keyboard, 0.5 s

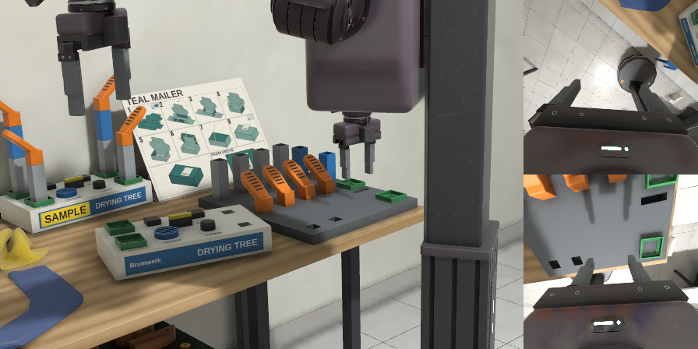R 206 503 1842, 0 100 -1, 81 0 58, 62. L -233 183 1110, 0 100 0, 36 0 93, 110. Base. Camera 616, -1 26 96, 100 4 0

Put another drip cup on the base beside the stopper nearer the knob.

R> d80 f33 w48 q2
